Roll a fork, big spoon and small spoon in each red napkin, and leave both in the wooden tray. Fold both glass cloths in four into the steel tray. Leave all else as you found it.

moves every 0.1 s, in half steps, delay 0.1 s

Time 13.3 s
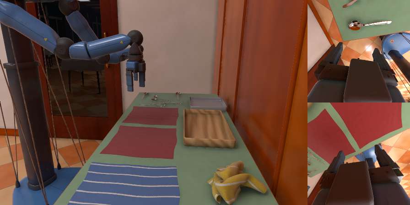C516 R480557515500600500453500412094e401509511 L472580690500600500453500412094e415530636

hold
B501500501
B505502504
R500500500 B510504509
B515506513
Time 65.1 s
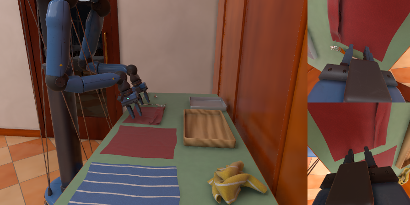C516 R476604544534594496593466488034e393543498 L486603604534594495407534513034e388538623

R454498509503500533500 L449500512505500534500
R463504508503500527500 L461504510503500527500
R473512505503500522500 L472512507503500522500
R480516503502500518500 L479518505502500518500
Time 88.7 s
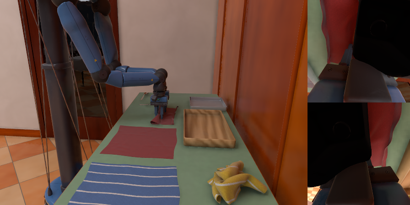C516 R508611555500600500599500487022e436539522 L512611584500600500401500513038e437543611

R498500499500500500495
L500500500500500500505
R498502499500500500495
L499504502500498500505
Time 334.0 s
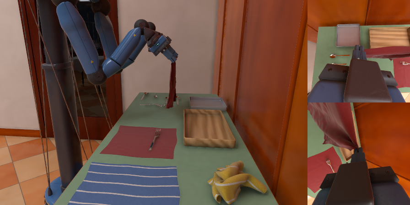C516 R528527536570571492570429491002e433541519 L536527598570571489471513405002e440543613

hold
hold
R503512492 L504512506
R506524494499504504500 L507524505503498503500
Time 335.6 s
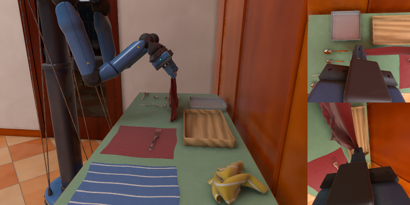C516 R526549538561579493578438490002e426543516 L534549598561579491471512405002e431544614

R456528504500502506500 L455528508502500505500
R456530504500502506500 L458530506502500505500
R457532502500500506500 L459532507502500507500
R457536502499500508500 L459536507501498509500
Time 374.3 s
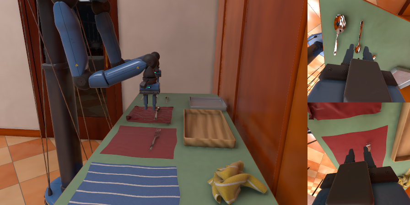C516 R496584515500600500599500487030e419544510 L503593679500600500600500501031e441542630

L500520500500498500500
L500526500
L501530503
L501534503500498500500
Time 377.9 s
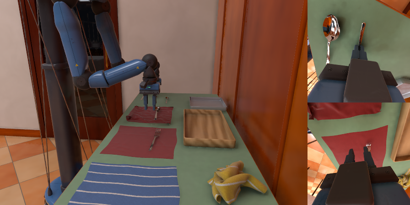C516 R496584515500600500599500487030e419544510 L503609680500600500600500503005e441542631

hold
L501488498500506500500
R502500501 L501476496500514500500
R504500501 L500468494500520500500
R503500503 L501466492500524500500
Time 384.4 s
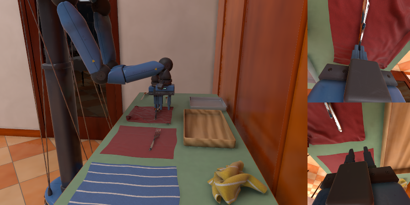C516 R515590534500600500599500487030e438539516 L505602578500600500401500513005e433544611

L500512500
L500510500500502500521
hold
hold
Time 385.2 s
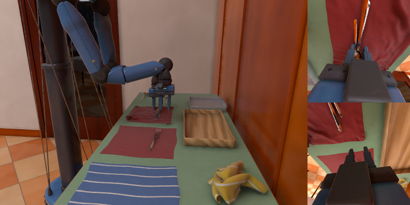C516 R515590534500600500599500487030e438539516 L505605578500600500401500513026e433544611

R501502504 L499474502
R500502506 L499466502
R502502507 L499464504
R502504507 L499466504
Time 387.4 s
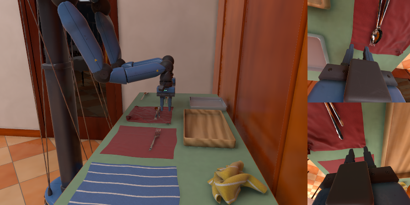C516 R517594540500600500599500487030e440538518 L523593593500600500401500514032e445542611

R503528497 L510532514
R507534498 L511538517
R507538498 L511540517
R505536498 L509540516
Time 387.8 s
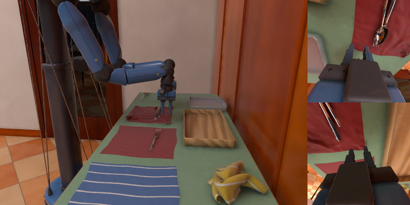C516 R518600539500600500599500487030e441538518 L525599596500600500401500513032e446542611

R503532497 L508536513
R503528499 L506530508
R503524499 L501524503
R500520500 L500520500
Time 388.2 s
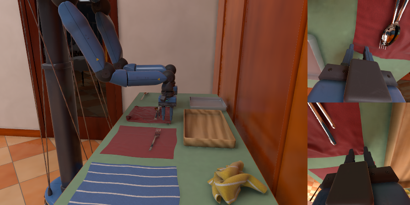C516 R519608539499600500599501487030e443537519 L526608599500600500401500513032e448541612

R498516499 L500516500
R500512500 L498512499
R500506500 L500506500
R500502500498500499503
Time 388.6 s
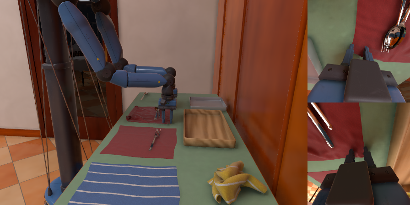C516 R519611539500600500599500487030e444537519 L526611599500600500401500513032e448541612

hold
R500502500500500500500
hold
R500502500500500500497
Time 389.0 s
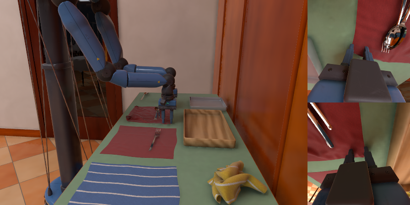C516 R519611539500600500599500487033e443537519 L526611599500600500401500513032e448541612

hold
hold
R500502500500500500504 L498504499499500502495
hold
hold
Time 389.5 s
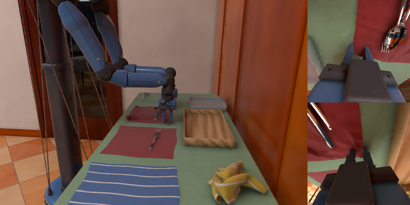C516 R519611539500600500599500487027e443537519 L526611599500600500401500513032e448541612

hold
L497504501
hold
hold
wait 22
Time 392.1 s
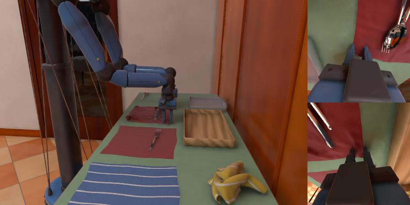C516 R519611539500600500599500487027e443537519 L527611599500600500401500514027e448541612

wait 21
R497502501500500500494 L497502501500498500494
hold
hold
hold
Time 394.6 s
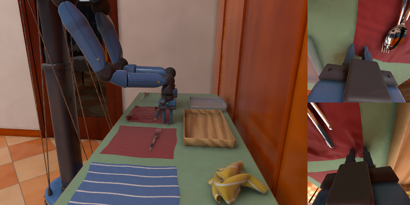C516 R519611539500600500599500487027e443537519 L527611599501600500401501513027e448541612

hold
hold
R498502499502500501495 L496502501499500502495
hold
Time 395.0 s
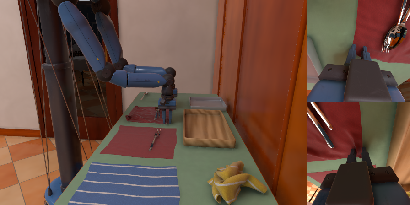C516 R519611539500600500599500487016e443537519 L526611599501600500401501513016e448541612

hold
hold
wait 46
R498502499500500500494 L498502499502500501494
hold
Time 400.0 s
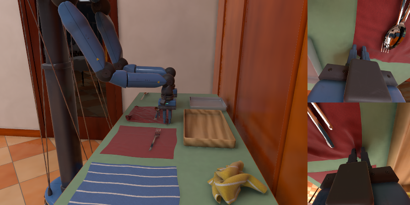C516 R519611539500600501599500487016e443537519 L526611599501600500401501513016e448541612

L496502501
R497502501
hold
R498502499
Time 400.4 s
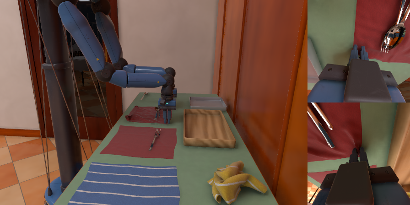C516 R519611539500600500599500487010e443537519 L526611599501600500401501513010e448541612

R498502499500500500497 L500502500499500502497
L498502499
hold
L497502501500500500495
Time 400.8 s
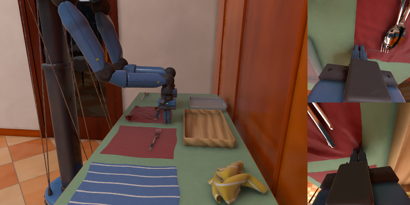C516 R518611539500600500599500487007e443537519 L526611599500600500401500513005e448541612

hold
hold
hold
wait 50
L498492499499500502510
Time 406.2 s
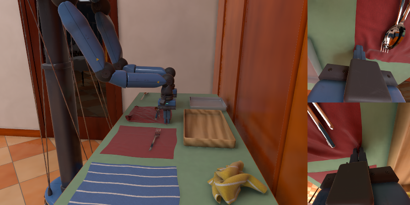C516 R518611539500600500599500487007e443537519 L526611599500600500401500513000e448541612

L498484499499500502512
L500478500500500500500
L500478500500500500520
L498482499
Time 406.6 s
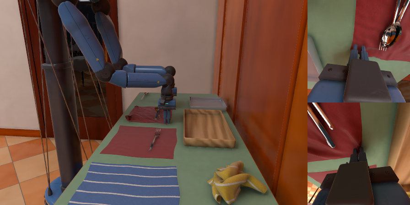C516 R518611539500600500599500487007e443537519 L526608599500600500401500513019e447541612

L497488497500500500513
L497494497
L497496497
hold
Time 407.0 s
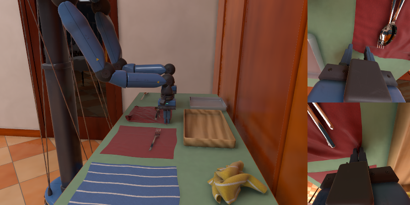C516 R518611539500600500599500487007e443537519 L525605599500600500401500513038e446541612

hold
hold
L498506499
L498514499
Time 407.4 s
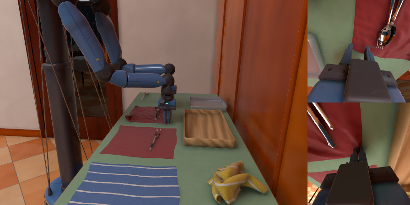C516 R518611539500600500599500487007e443537519 L525605599500600500401500513038e446542612

L497522501
L498524499500500500503
L498522499
L498518499
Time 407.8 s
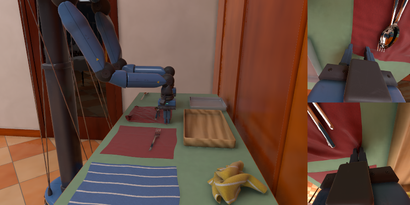C516 R518611539500600500599500487007e443537519 L524611598500600500401500513038e446541612

hold
hold
hold
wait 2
L500504500500500500490
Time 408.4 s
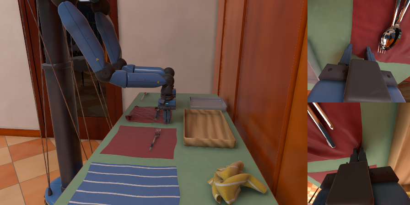C516 R518611539500600500599500487007e443537519 L524611598501600500401501513041e446542612

L500506500500500500490
L500504500499500502490
hold
L498506499500500500490
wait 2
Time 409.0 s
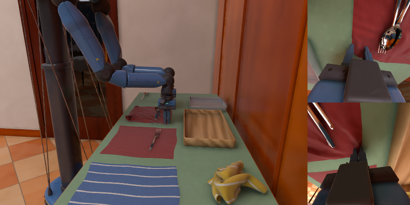C516 R518611539500600500599500487007e443537519 L524611598501600500401501513031e446542612

hold
hold
L497504501499500502500
L497504501499500502490
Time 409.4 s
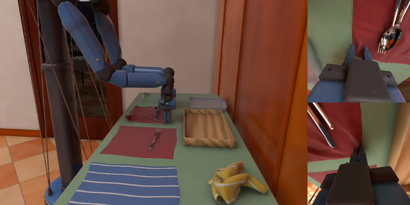C516 R518611539500600500599500487007e443537519 L524611598501600500401501513027e446542612

L498504499499500502490
L498504499499500502496
hold
hold
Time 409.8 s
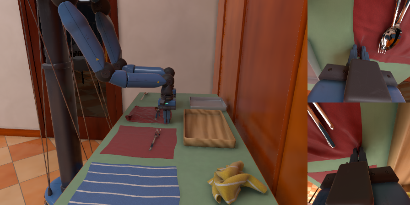C516 R518611539500600500599500487007e443537519 L524611598500600500401500513014e446541612

hold
L497506501500500500493
L497506501500500500493
hold
hold
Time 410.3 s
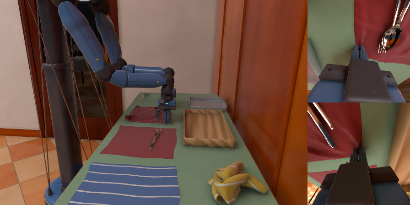C516 R518611539500600500599500487007e443537519 L524611598501600500401501513006e446542612

hold
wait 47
R496494501499500497500 L493498502500500500500
R491484501498500495500 L490488503499500496500
R489474502499500491500 L490478503499500491500
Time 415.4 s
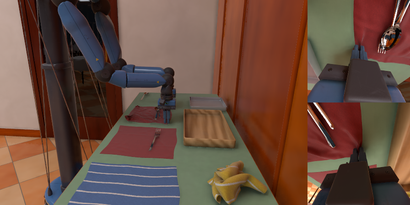C516 R518611539502600500599498487007e440538518 L524611598501600500401501513006e444542612

R487470502500500489500 L490472505500500489500
R485470501498500489500 L488472504498500489500
R482470502498500489500 L486472504498500489500
R482476502498500487500 L486476504498500487500
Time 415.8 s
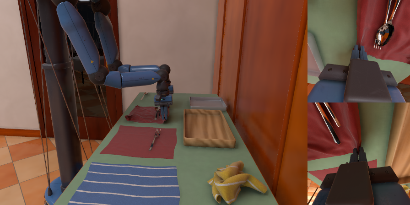C516 R514604539510600499599490487007e431541517 L521605599510599498401510513006e436544614

R482480502499500485500 L487482502498500487500
R480486503499500485500 L484486503499500485500
R476490502497500484500 L480488503498500482500
R473492503498500482500 L478490503498500482500
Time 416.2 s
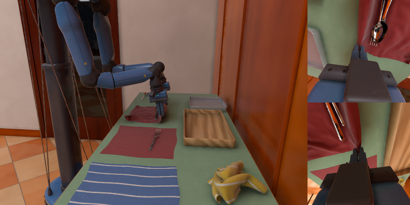C516 R510600540521598497597479487007e421544514 L518601600521598497403521513006e425545615

R473494505498500482500 L476492502498500482500
R473496503498500482500 L476494502498500482500
R476498502498500482500 L478496503498500482500
R478502503498500482500 L480500503498500482500
